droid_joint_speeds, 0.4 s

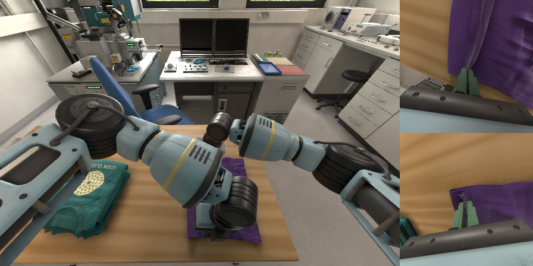R joints 96 19 -81 87 75 -75 -114, 523 -2 24, 3 29 -96, 0 -96 -29, 7. L joints 118 -5 -112 109 93 -84 -67, 291 -16 25, -4 30 -95, 1 -96 -30, 3. Torso joints 408. Base. Head 0 45. Camera 194 0 517, 71 0 -70, 0 -100 0

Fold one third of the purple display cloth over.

[0.18, -0.31, -0.17, -0.24, -0.06, -0.37, 0.14, 0.69, 0.02, 0.38, 0.02, 0.39, -0.31, 0.38, 0.05, 0.69, -0.001, 0.000, 0.000, 0.000, 0.00, 0.00]
